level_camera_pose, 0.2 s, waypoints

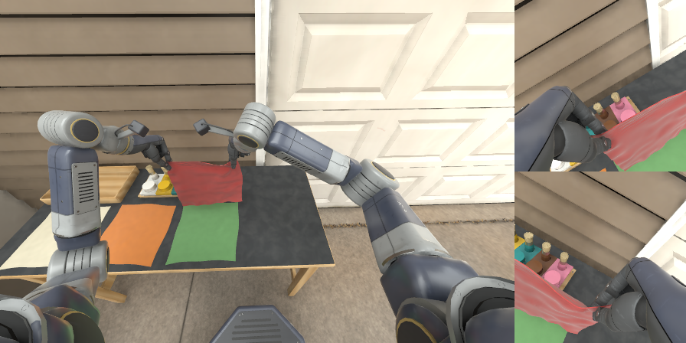R -81 374 399, -25 97 -2, -9 0 100, 0, tips 9 42 125, 17 49 125, 6 45 63, -10 43 56, -22 42 51. L -280 375 394, 24 97 -1, -5 0 -100, 0, tips 14 -40 125, 17 -51 125, 6 -45 63, -10 -43 56, -22 -42 51. Base. Camera 672, 0 72 70, 100 0 0
R480594350475597498491500600000t500500500i500500500m500500500r500500500l500500500 L430594348524597499495500400000t500500500i500500500m500500500r500500500l500500500 B500500500

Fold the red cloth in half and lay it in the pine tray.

Rt507514495i502488495l501499500 Lt503485495i503512496r499500500l500500501 B507547499
